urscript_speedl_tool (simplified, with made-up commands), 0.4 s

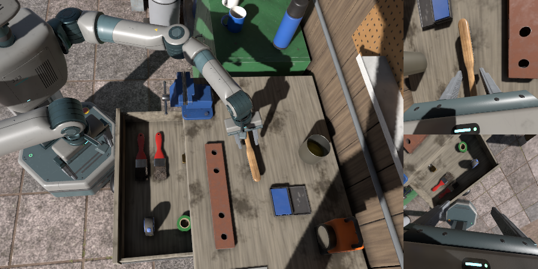R -237 908 338, 0 100 0, -64 0 -77, 128. L 297 1128 508, 33 94 -12, -94 31 -16, 54. Camera 1326, 9 90 43, 100 -10 0

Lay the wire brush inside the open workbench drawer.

right: speedl(in_tool([0.000, 0.000, 0.000, 0.00, 0.00, 0.00]), a=5)
right: rq_move(0)
left: speedl(in_tool([-0.002, 0.001, 0.006, 0.00, 0.00, 0.00]), a=5)
left: rq_move(147)
